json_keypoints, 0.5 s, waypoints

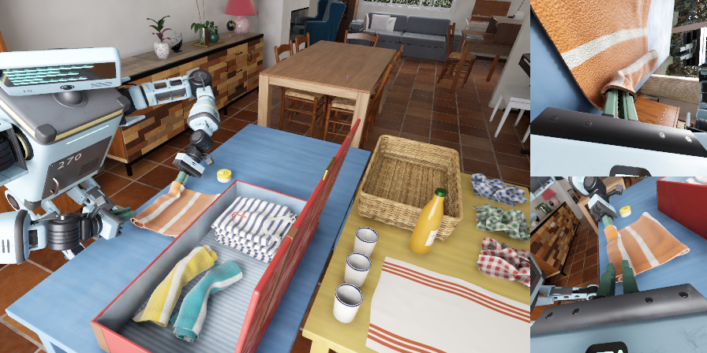R 470 -135 84, 2 94 -35, 98 -8 -16, 13. L 461 98 32, -1 -80 -60, -38 -55 74, 5. Base. Camera 1163 -676 740, -35 77 -54, 90 43 4
{"right": {"points": [467.1, -246.9, 126.3, 453.7, -133.1, 86.9, 486.1, -135.9, 81.7]}, "left": {"points": [462.3, 194.7, 103.9, 456.1, 91.5, 41.6, 465.8, 105.4, 22.8]}, "base": [0.0, 0.0, 0.000]}

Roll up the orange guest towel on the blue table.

{"right": {"points": [464.5, -252.6, 118.9, 446.9, -144.6, 66.8, 479.7, -143.0, 69.5]}, "left": {"points": [462.6, 194.7, 103.7, 457.5, 93.2, 39.2, 465.2, 104.2, 24.3]}, "base": [0.0, -0.1, 0.000]}
